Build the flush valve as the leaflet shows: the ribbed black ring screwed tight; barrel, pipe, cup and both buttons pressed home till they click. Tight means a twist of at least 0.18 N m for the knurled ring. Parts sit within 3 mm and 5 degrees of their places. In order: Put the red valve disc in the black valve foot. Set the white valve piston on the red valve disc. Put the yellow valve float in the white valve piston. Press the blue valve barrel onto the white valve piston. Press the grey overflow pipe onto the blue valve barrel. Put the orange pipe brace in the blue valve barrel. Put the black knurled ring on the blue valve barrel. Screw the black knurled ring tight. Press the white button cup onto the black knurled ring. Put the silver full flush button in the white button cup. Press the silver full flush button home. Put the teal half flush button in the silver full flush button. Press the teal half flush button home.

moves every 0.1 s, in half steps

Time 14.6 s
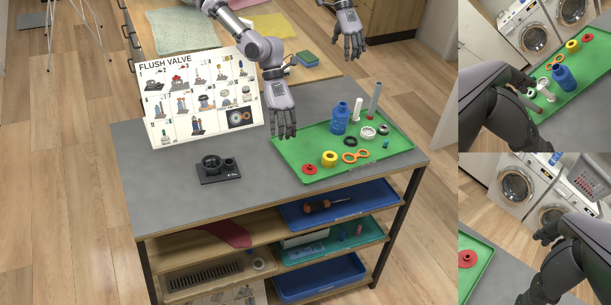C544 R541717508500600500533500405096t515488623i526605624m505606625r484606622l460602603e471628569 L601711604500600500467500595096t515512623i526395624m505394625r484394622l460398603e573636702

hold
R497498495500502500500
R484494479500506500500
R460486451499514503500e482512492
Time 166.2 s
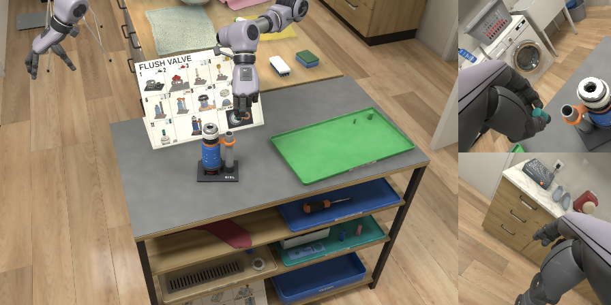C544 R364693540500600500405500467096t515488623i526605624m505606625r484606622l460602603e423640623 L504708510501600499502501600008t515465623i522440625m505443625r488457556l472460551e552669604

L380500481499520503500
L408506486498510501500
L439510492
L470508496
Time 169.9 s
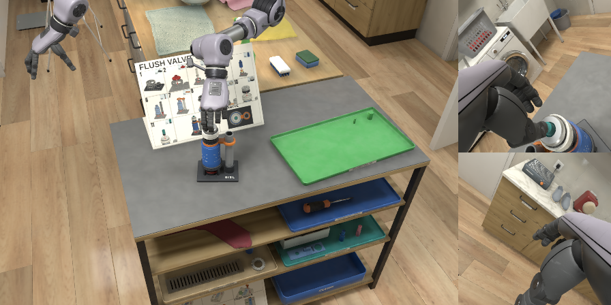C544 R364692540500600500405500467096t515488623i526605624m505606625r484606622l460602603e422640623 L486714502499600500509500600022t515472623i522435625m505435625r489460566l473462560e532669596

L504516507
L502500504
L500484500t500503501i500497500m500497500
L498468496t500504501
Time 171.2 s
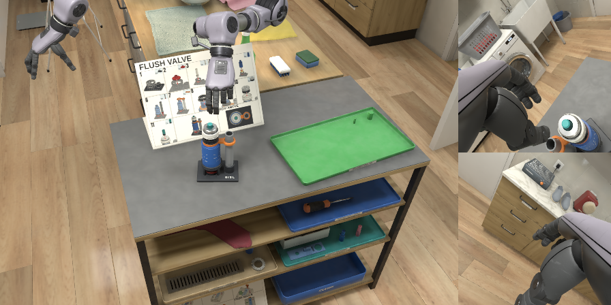C544 R364692540500600500405500467096t515488623i526605624m505606625r484606622l460602603e422640623 L491696506499600499509501600039t515480624i523426625m505426625r489460566l473462560e534669597

L536432533t500511500i501489500m500489500
L519464519t500511500i501489500m500489500
L509486509t500510500i501490500m500490500
Lt500507500
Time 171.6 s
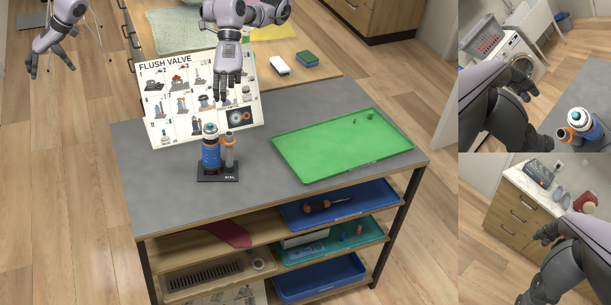C544 R364692540500600500405500467096t515488623i526605624m505606625r484606622l460602603e422640623 L495689510500600500509500600065t515493624i524413625m505413625r489460566l473462560e537670599

L500500500
hold
hold
hold
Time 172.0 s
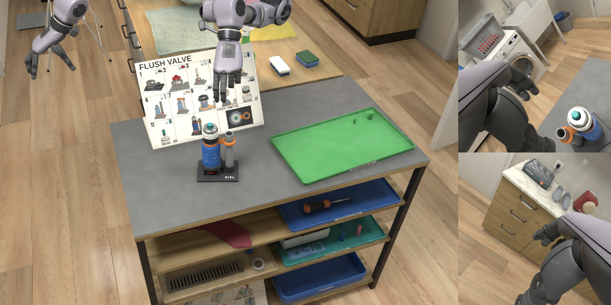C544 R364692540500600500405500467096t515488623i526605624m505606625r484606622l460602603e422640623 L495689510500600500509500600069t515495624i524411625m505411625r489460566l473462560e537670599

hold
hold
hold
hold
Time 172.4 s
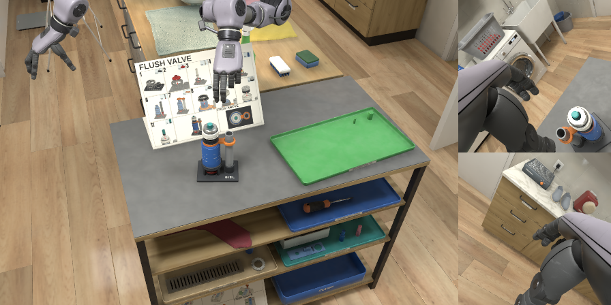C544 R364692540500600500405500467096t515488623i526605624m505606625r484606622l460602603e422640623 L495689510500600500509500600069t515495624i524411625m505411625r489460566l473462560e537670599

hold
hold
hold
hold
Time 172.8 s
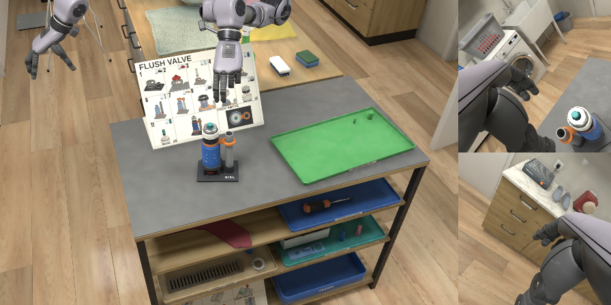C544 R364692540500600500405500467096t515488623i526605624m505606625r484606622l460602603e422640623 L495689510500600500509500600069t515495624i524411625m505411625r489460566l473462560e537670599

done
